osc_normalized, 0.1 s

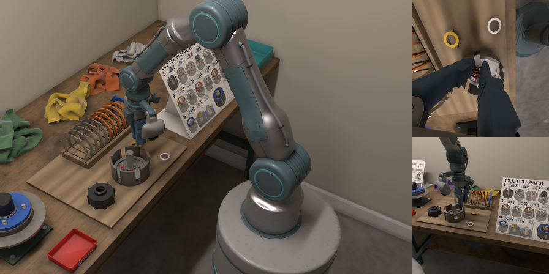R 517 86 124, 0 0 -100, -98 22 -1, 12. Base. Camera -407 745 1108, 52 -55 -65, -69 -72 5

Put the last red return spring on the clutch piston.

[-0.046, 0.033, -0.002, -0.003, 0.000, 0.033, 0.80, 0.000, 0.000, 0.000]
